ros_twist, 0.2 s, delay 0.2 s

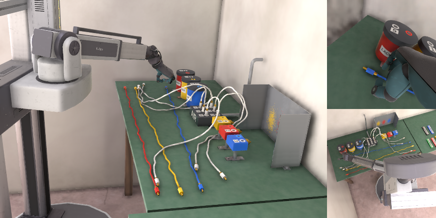R 386 724 842, -13 24 -96, 97 23 -7, 8, tips 18 28 104, 18 67 105, 6 36 86, -8 32 78, -18 32 70. Base. Camera 611 -1306 1518, -10 92 -38, 99 13 5

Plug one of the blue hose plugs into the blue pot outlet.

twist: {linear: {x: 0.007, y: 0.028, z: -0.098}, angular: {x: 0.00, y: 0.00, z: -0.04}}
gripper: {position: 0.009}
thumb: {thumb_x: 0.000, thumb_y: 0.000, thumb_z: 0.000}
index: {index_x: 0.000, index_y: 0.000, index_z: 0.000}
middle: {middle_x: 0.000, middle_y: 0.000, middle_z: 0.000}
ring: {ring_x: 0.000, ring_y: 0.000, ring_z: 0.000}
little: {little_x: 0.000, little_y: 0.000, little_z: 0.000}
cmd_vel: {linear: {x: 0.000, y: 0.000}, angular: {z: 0.00}}
